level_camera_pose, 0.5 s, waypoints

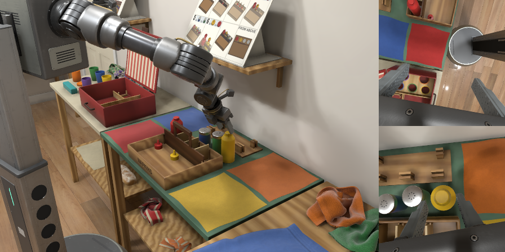R 123 686 1375, 37 87 33, 68 -1 -74, 50. L -357 367 1617, 9 98 -15, -84 0 -54, 110. Base. Camera 842, -1 44 90, 100 3 0
R531672594537587533568499426050 L411592654509598485416500446110 B500500500

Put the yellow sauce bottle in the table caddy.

R533675596537587533568499426047
